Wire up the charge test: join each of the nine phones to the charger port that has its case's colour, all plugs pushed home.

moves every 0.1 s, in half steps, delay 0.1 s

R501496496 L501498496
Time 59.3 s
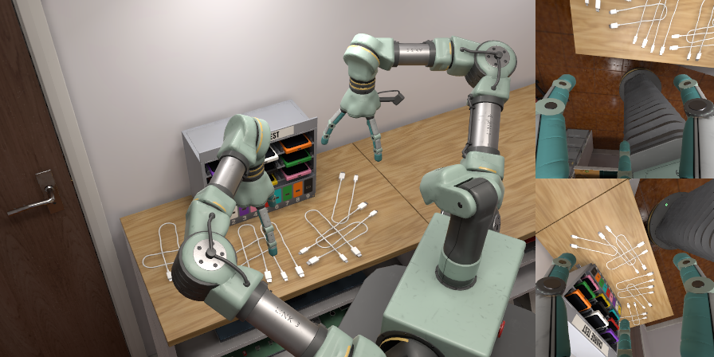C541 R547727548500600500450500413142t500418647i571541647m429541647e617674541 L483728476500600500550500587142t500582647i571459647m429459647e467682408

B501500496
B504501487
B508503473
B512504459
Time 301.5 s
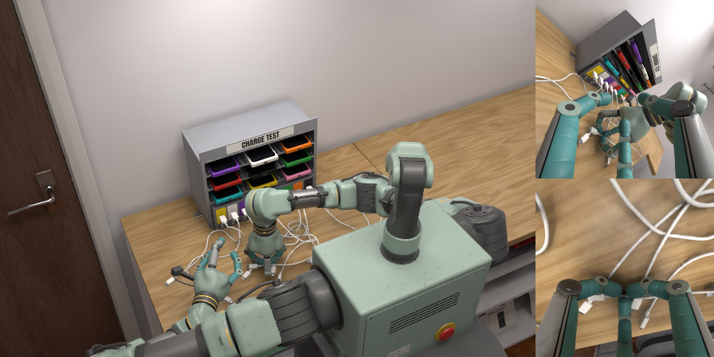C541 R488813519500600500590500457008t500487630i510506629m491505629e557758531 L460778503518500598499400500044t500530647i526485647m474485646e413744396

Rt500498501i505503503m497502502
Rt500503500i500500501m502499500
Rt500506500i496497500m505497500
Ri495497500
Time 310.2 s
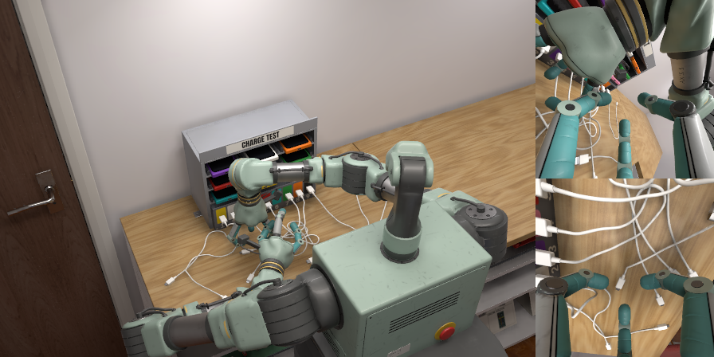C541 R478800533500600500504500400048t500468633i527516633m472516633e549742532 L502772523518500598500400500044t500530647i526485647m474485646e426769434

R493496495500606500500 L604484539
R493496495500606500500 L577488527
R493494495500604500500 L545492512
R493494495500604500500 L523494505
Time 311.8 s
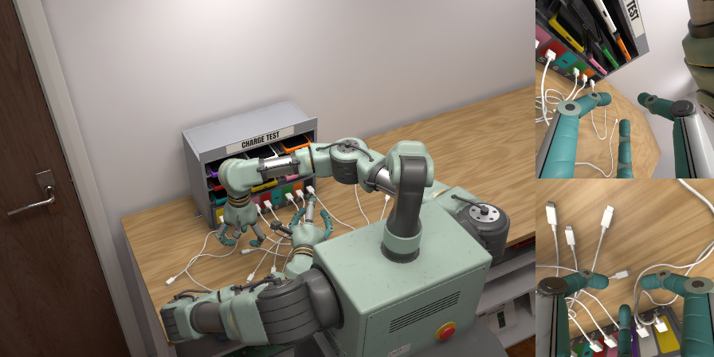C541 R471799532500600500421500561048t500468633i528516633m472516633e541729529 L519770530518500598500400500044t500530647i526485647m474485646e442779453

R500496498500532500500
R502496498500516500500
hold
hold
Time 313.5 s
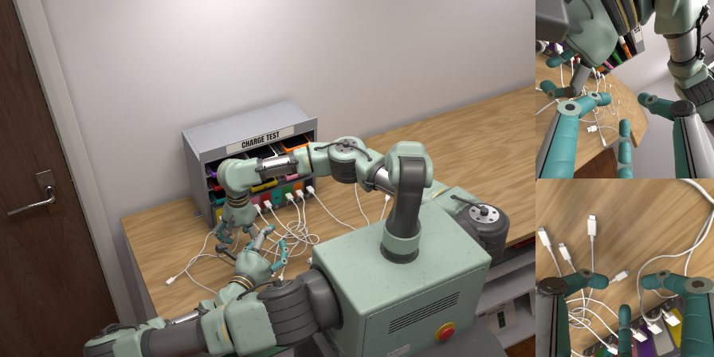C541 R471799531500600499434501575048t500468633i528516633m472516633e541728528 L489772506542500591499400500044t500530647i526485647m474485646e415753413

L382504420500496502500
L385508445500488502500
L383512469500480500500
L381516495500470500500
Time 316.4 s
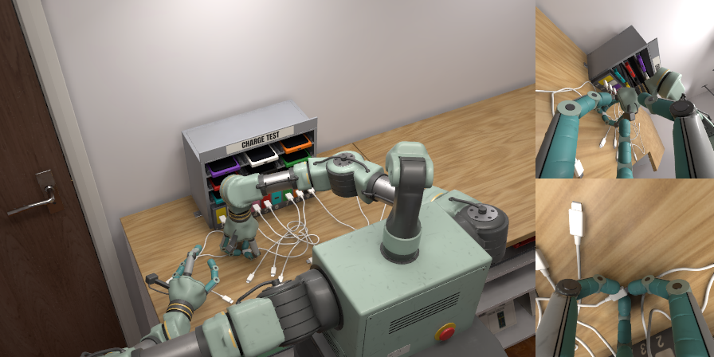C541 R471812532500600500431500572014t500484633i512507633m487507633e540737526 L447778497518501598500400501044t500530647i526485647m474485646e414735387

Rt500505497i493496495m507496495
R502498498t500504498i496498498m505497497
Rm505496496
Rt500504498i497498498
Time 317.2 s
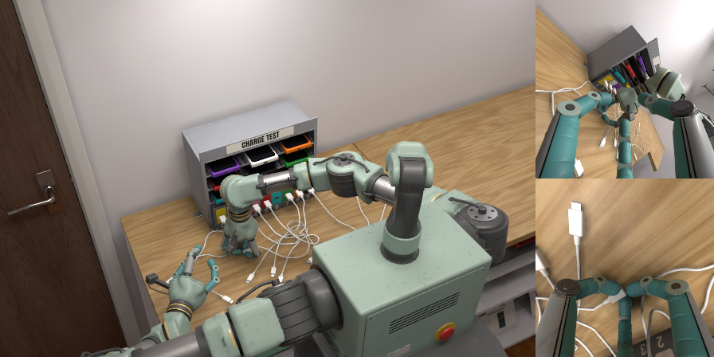C541 R471813532500600500431500572011t500485631i510505631m489507632e540738526 L447778497518501598500400501044t500530647i526485647m474485646e414735387

R519430479m510492492
R522412473
R527402469
R525398465t500508496i492496494m509491492
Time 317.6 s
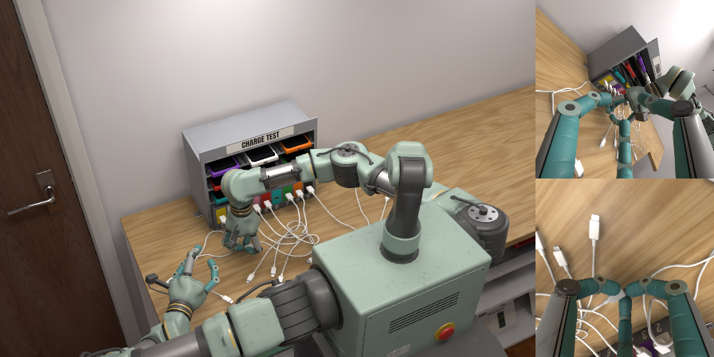C541 R473802528499600500431499572010t500485631i509505631m489507632e544728531 L447778497518501598500400501044t500530647i526485647m474485646e414735387

R529398468500498498500
R535406467500490498500
R549416471500478498500
R570438474500456500500
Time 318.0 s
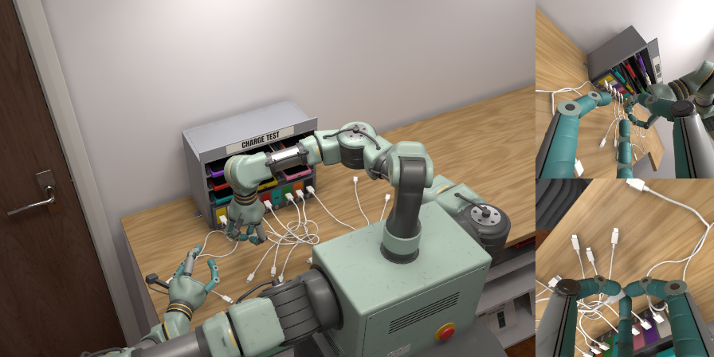C541 R477788524500600501430499571010t500485631i509505631m489507632e547719533 L447778497518501598500400501044t500530647i526485647m474485646e414735387

R592458479498434500500
R610478481498416500500m509490491
R621488485500404500500
R627494490500398500500
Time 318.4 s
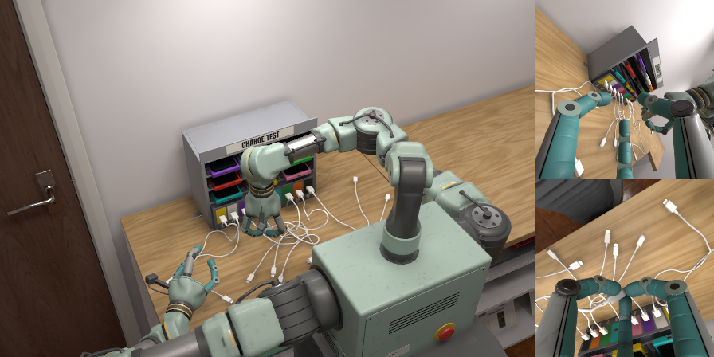C541 R489781520499600500412499548010t500485631i509505631m489507632e557714539 L447778497518501598500400501044t500530647i526485647m474485646e414735387

R628498496500396498500
R628498508500398498500
R626498522500400498500e615538529
R627498532500404498500e622546524
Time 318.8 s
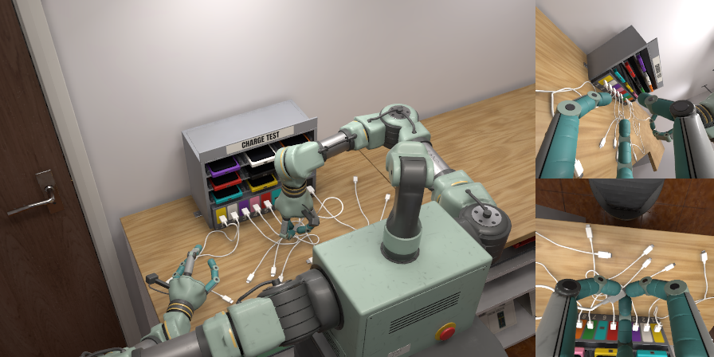C541 R509780520499600500400499494010t500485631i509505631m489507632e574718546 L447778497518501598500400501044t500530647i526485647m474485646e414735387

R626498540500406498500t500507495i493496494m509489491
R625498544500406498500
R622498550500406498500
R615498559500408498500
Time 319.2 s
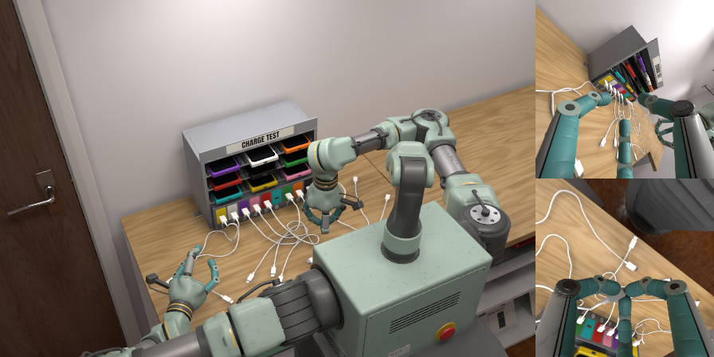C541 R528780525499600500417499445010t500485631i509505631m489507632e594725549 L447778497518501598500400501044t500530647i526485647m474485646e414735387

R607498570500412500500
R597498583500414500500e608542481
R592498592500416500500e596542477
R587498599500418498500e578542477
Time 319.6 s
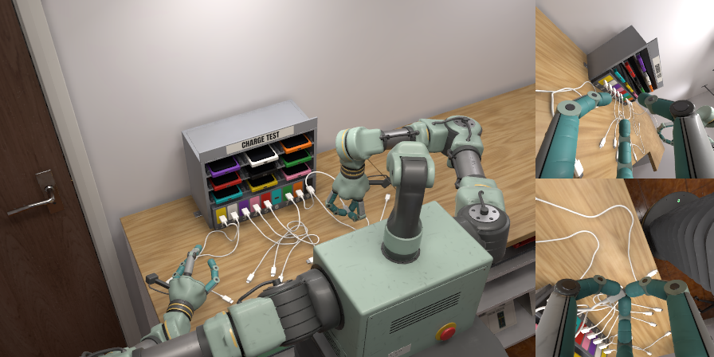C541 R545780536499600499452499412010t500485631i509505631m489506632e614730548 L447778497518501598500400501044t500530647i526485647m474485646e414735387

R585498601500418498500e570540476
R582502603502418498500t500508495i494496495m509489490e560536476
R578508602502416500500e544540478
R570522607502416500500
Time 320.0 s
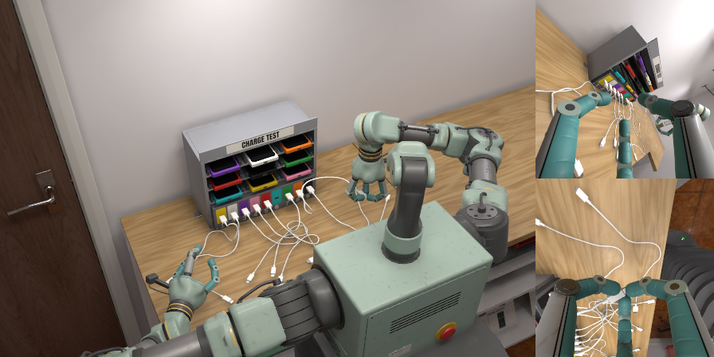C541 R558780552500600499495499400010t500485631i509505631m489506632e626736544 L447778497518501598500400501044t500530647i526485647m474485646e414735387

R559536609500414500500
R548554614500412500500
R538568617502408500500
R532578618502408500500
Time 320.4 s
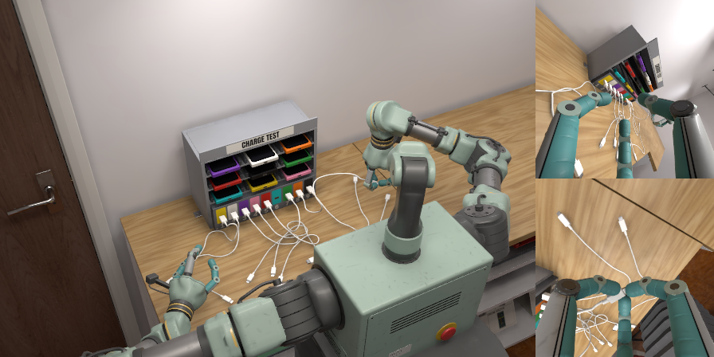C541 R568785569500600499540499408010t500485631i509505631m489506632e629745541 L447778497518501598500400501044t500530647i526485647m474485646e414735387

R530582615502410500500
R528582603502418498500
R524582584502430498500t500508496i495497496m509488490e423558491
R516578557502450498500
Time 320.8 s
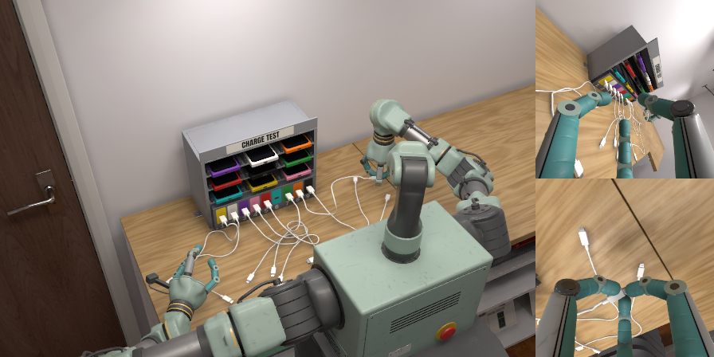C541 R573797588500600499578500437010t500485631i509505631m489506632e619758539 L447778497518501598500400501044t500530647i526485647m474485646e414735387

R509570534502470498500
R504554515
R501538504502494500500
hold
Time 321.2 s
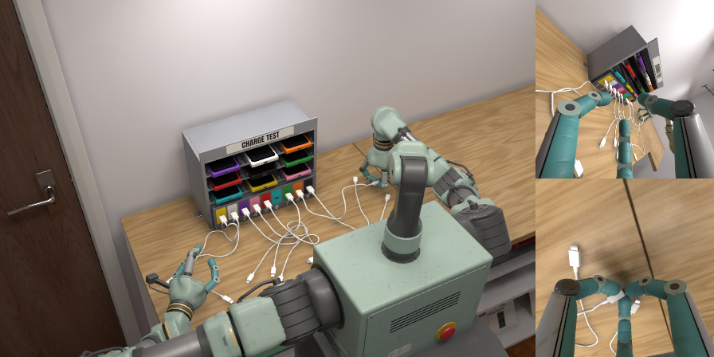C541 R575809596501600499590499456010t500485631i509505631m489506632e612764538 L447778497518501598500400501044t500530647i526485647m474485646e414735387

hold
R500500500502500500500
hold
hold
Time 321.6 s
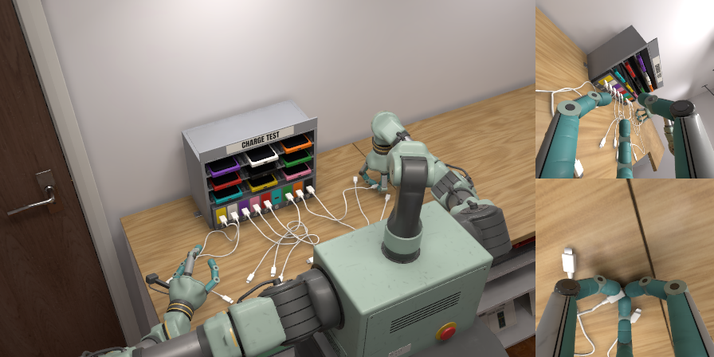C541 R575812596501600500590499456010t500485631i509505631m489506632e611765537 L447778497518501598500400501044t500530647i526485647m474485646e414735387

hold
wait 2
Rt500504498i498498498m505494495
Rt500499500i499500500m501500500
Rt500498500i501501500m499501500
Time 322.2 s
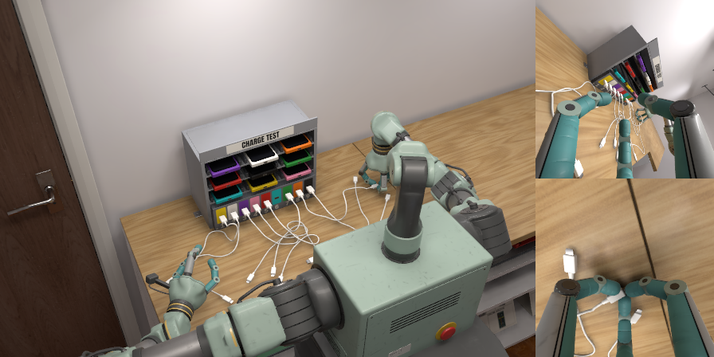C541 R575812596501600500590499456010t500485631i509505631m489506632e611765537 L447778497518501598500400501044t500530647i526485647m474485646e414735387

Rt500497500i503502500m497501500
Rt500497500i504502500m496502500
Rt500493500i510506500m492504500
Rt500486502i516509501m486508501
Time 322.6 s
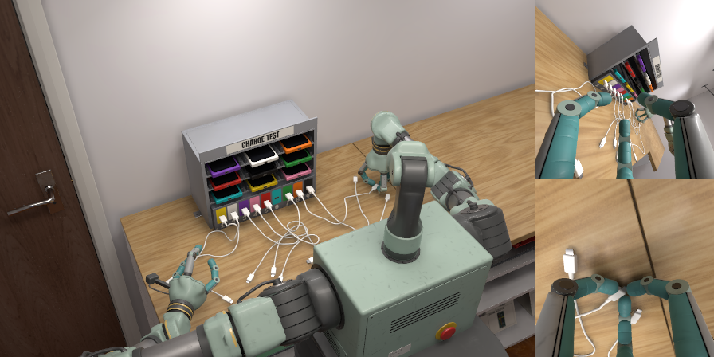C541 R575812596501600500590499456016t500481632i511506631m487508632e611765537 L447778497518501598500400501044t500530647i526485647m474485646e414735387

Rt500488501
Ri510506501
hold
hold
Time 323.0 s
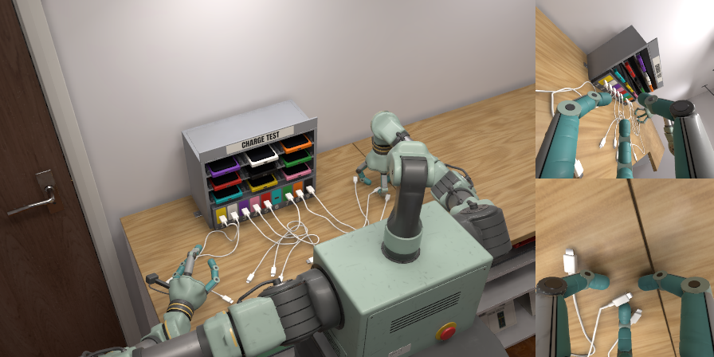C541 R575812596501600500590499456045t500468633i526515632m474515633e611765537 L447778497518501598500400501044t500530647i526485647m474485646e414735387

hold
R503496496
hold
R503488496
R502476498
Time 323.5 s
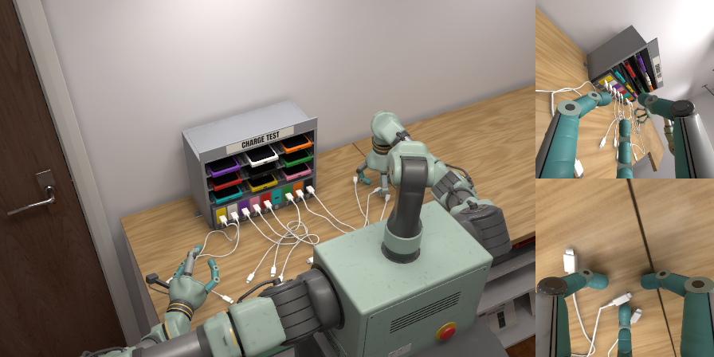C541 R575812596501600500590500456048t500468633i528516633m473516633e611765537 L447778497518501598500400501044t500530647i526485647m474485646e414735387

R501458496
R497438492
R490426474
R479420452500502500500
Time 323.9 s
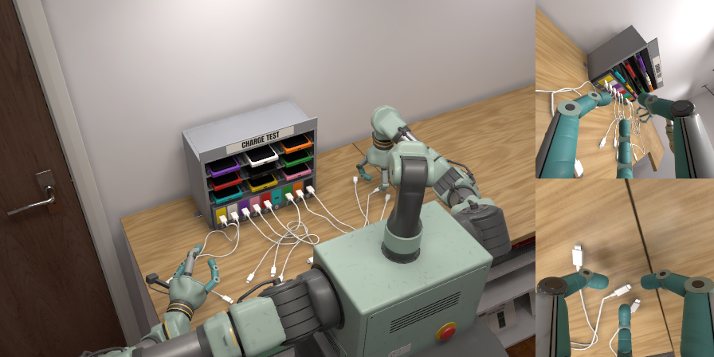C541 R574805595501600500590500456048t500468633i528516633m473516633e612763538 L447778497518501598500400501044t500530647i526485647m474485646e414735387

R469432431500512500500e543454512
R461448418500528500500e543454510
R462468416498552502500
R465482420498574502500
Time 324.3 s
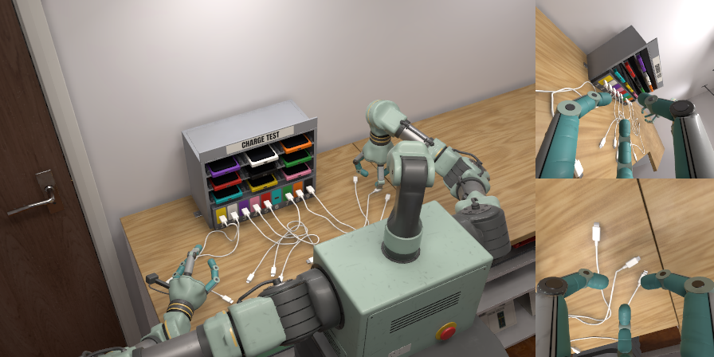C541 R569795586501600501586500449048t500468633i528516633m473516633e619756540 L447778497518501598500400501044t500530647i526485647m474485646e414735387

R470492429498592502500
R473496435498602502500
R473498437498606502500
R475498438498606502500
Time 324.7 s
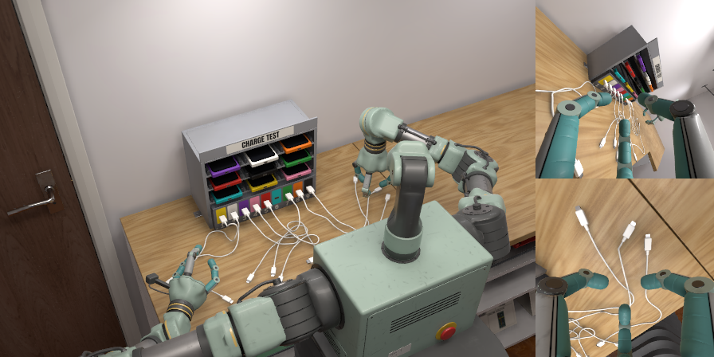C541 R564794575500600500553500415048t500468633i528516633m473516633e623751541 L447778497518501598500400501044t500530647i526485647m474485646e414735387

R473498437500606500500e501478508
R472498439500606500500e497480508
R472498439500608500500e497480508
R474496440500608502500e493476509
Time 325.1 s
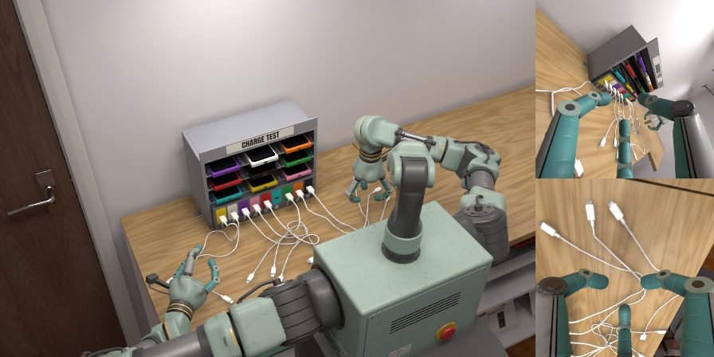C541 R559794565500600500498500400048t500468633i528516633m473516633e625747542 L447778497518501598500400501044t500530647i526485647m474485646e414735387

R474496440500608502500e491476509
R474498440498608502500
R474498440498606500500
R474498440498606500500
